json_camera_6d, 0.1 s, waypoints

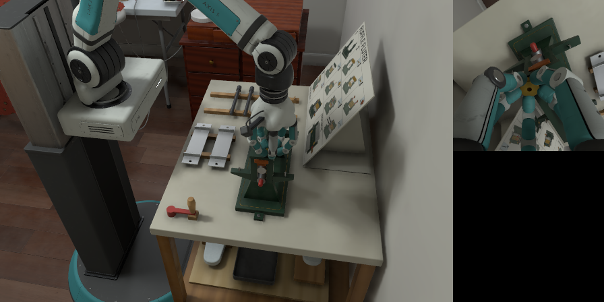R 107 -5 953, 5 74 67, 5 -67 74, 21, tips 0 -17 146, 17 -6 147, 13 15 146, -11 16 146, -17 -5 146. Base. Camera 835, -5 -74 -67
{"arm": {"position": [0.107, -0.005, 0.953], "rotation": [-0.998, 0.002, 0.069, 0.050, -0.668, 0.742], "gripper": 0.021, "thumb": [0.000, -0.017, 0.146], "index": [0.017, -0.006, 0.147], "middle": [0.013, 0.015, 0.146], "ring": [-0.011, 0.016, 0.146], "little": [-0.017, -0.005, 0.146]}, "base": [0.000, 0.000, 0.000]}

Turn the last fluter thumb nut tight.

{"arm": {"position": [0.108, -0.006, 0.953], "rotation": [-0.627, -0.495, 0.602, 0.778, -0.443, 0.446], "gripper": 0.007, "thumb": [0.000, -0.003, 0.139], "index": [-0.002, 0.002, 0.135], "middle": [-0.001, 0.001, 0.136], "ring": [-0.001, 0.001, 0.136], "little": [-0.001, -0.001, 0.136]}, "base": [0.000, 0.000, 0.000]}
